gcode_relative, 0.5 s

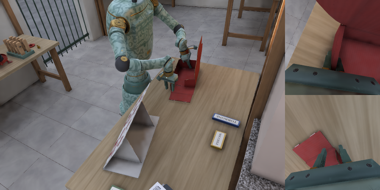R 446 -269 44, 5 1 -100, -99 16 -4, 40. L 474 70 26, 36 7 -93, 18 -98 -1, 9. Base. Camera 925 -1324 978, -43 64 -64, 87 48 -10

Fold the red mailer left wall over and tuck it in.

T1 G91 G1 X-9.6 Y-1.6 Z0.9 A-0.2 B-0.3 C2.8 S50.1
T2 G91 G1 X0.0 Y0.0 Z0.0 A0.0 B0.0 C0.0 S0.0
